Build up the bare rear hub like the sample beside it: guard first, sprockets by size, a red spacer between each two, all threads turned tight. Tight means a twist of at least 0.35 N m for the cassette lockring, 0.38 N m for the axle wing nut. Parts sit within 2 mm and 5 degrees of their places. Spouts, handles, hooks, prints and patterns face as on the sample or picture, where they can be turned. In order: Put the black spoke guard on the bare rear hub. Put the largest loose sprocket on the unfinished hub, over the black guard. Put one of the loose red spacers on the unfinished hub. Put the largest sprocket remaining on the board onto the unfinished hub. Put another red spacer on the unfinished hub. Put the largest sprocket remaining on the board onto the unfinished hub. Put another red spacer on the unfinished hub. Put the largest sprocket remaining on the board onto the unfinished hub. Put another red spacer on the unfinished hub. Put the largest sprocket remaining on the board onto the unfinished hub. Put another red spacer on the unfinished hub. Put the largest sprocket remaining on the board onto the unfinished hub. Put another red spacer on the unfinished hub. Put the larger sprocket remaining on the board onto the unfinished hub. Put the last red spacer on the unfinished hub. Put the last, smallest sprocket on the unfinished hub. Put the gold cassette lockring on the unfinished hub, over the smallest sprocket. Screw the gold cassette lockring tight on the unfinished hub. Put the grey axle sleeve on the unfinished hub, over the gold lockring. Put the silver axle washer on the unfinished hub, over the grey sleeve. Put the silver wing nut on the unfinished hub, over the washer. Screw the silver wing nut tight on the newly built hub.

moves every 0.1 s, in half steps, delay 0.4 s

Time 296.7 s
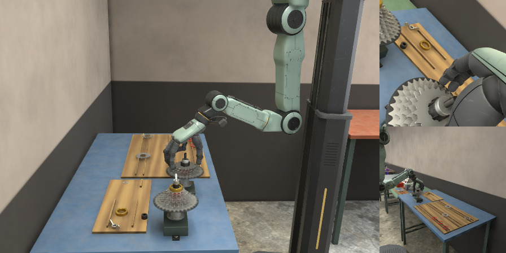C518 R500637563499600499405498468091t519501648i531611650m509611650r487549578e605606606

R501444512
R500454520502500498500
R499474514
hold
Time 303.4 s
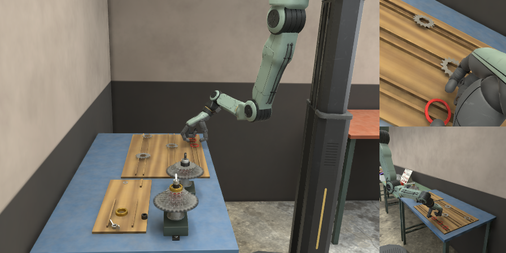C518 R511662688501597478400500495031t522521631i522591632m507553589r487548579e579601630

hold
hold
hold
Rt500503498i500497498
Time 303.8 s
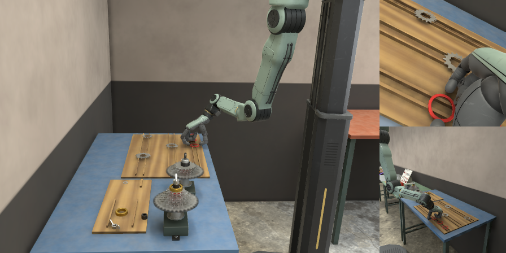C518 R511667687501597477400500495031t522521631i522591632m507553589r487548579e578601630

Rt501507498i501493498
Rt501510499i501491499
Rt500501499i500499499
Rt500501499i500499499m501500496r500500497
Rr500500496
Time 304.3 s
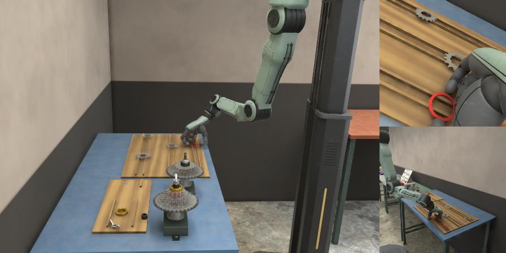C518 R511667687501597478400500495029t521523630i522589631m507553589r487548579e578601631

R500500500t500503499i500497499m500500496
R500496500m500500496r500500497
R500488500t500503500m500500496r500500497
R500482500i500496500m500500496r500500497
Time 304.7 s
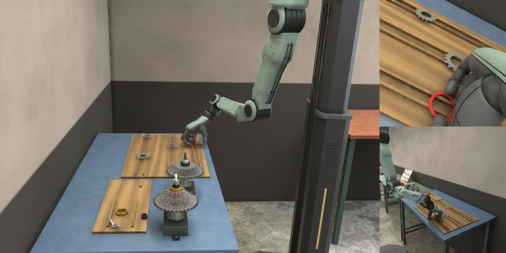C518 R511667687501597478400500495023t522527628i522585630m508553587r487548578e578601631

R500484498m500500496r500501497
R500490498t501504499r500501497
R500498500
Ri501496499m500501499r499501498
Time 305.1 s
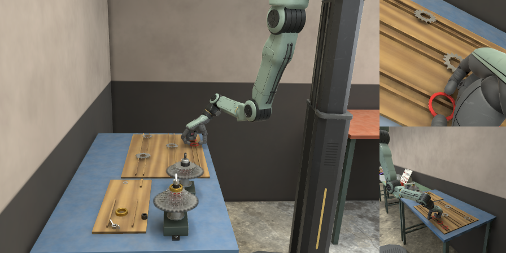C518 R511665688501597478400500495022t522527629i522585630m508553582r487548573e579601630

hold
R500488496
R501470486
R499454470500498500500
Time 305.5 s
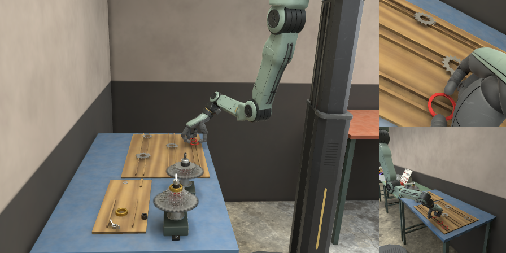C518 R511664687501597478400500495022t523527629i522585631m508553579r487549570e579601630

R495444448498496500500
R493442430498494500500
R491444416498492500500
R491448408496492500500
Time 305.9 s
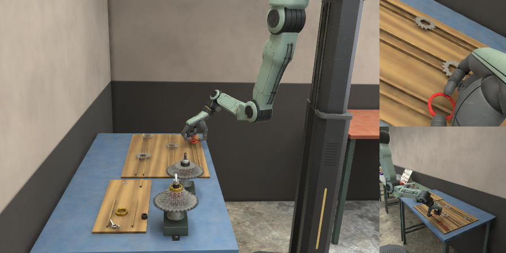C518 R511659685501597478400500495023t523527629i523585631m508554578r486550569e579602629

R490452406496492500500
R490456404496492500500
R490460401496490502500
R492464400496490502500
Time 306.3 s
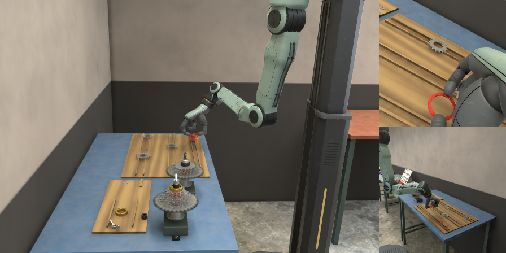C518 R510646669502597478401500490023t523527629i523585631m508554578r486550569e582604619

R490466401496490500500
R490468399496490500500
R490470399496490502500
R490474399496490502500
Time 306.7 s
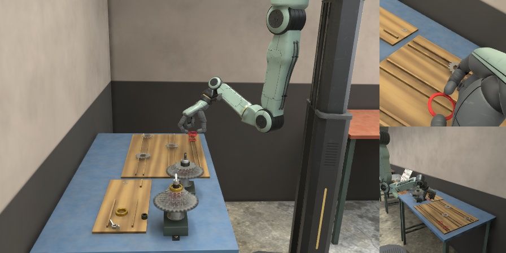C518 R508636645503597477402499482023t523527629i523585631m508554578r486550569e589606606

R490476399494490503500
R489476397494490503500
R489480397496490500500
R489482397496492500500
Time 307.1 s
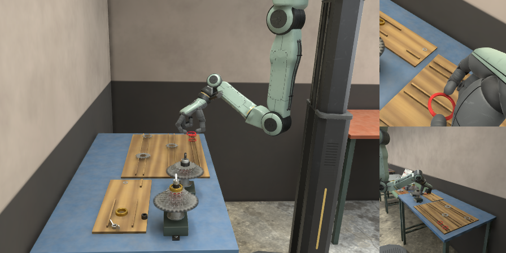C518 R506630625504597476403498476023t523527629i523585631m508554578r486550569e593606601

R489486395496492502500
R489488395496492502500
R489492395496492502500
R490498399496494502500
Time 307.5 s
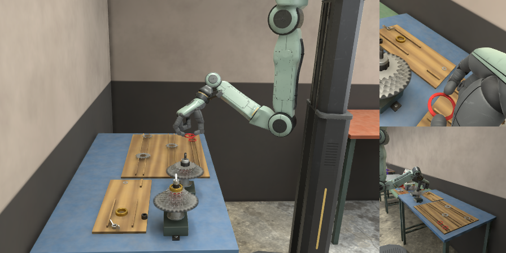C518 R503624599506597475405497468023t523527629i523585631m508554578r486550569e600606599

R490506406496494502500
R492514422
R495522446
R497520470
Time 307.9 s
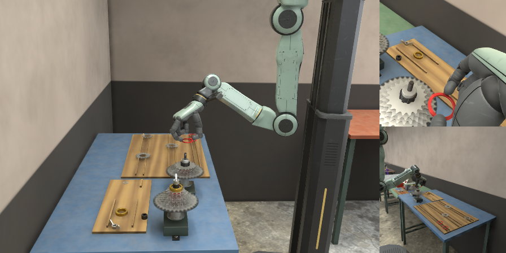C518 R501623579506596474407496463023t523527629i523585631m508554578r486550569e601606600

R497510488
hold
hold
R500502500
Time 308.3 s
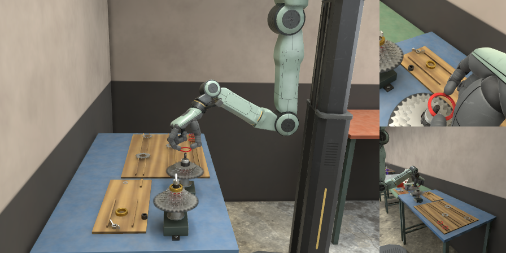C518 R500626564507596474408496461023t523527629i523585631m508554578r486550569e602606602

R500508500
R500520502t499504499i500495498r500501500
R500530502
R500532500
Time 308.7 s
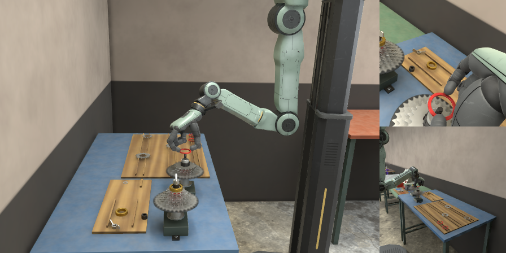C518 R500627563506596473408495461023t523527629i523585631m508554578r486550569e602606603

R500530500
R500530500
R500530500
R502528500
